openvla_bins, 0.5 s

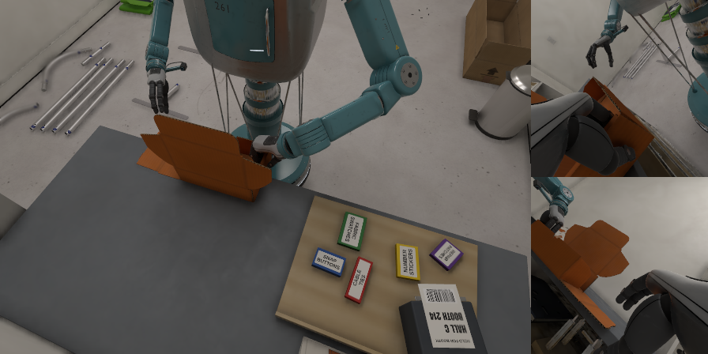R -332 -219 980, 11 98 18, 7 17 -98, 70, tips 15 4 124, 21 89 125, 4 89 125. L -1 -38 854, -9 54 84, 88 44 -19, 5, tips 16 -34 124, 21 -55 125, 6 -53 125. Base. Camera 1499, -3 -53 -85

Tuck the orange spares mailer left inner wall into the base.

128 128 128 128 128 128 184 128 128 128 128 128 128 128 128 128 128 128 128 128 128 128 56 127 136 128 128 117 128 128 117 128 128 128 128
